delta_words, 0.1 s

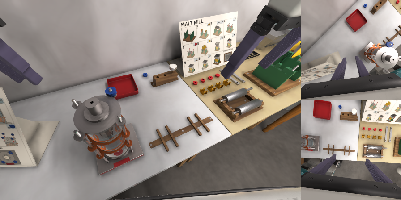R 255 205 276, -5 99 13, 94 0 33, 120. L -302 204 236, 3 99 14, 98 0 -19, 37. Base. Head -4 51. Camera 522, 0 78 63, 100 0 0

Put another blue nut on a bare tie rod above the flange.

R right 0 L right 0 tipaway 0 B500500501
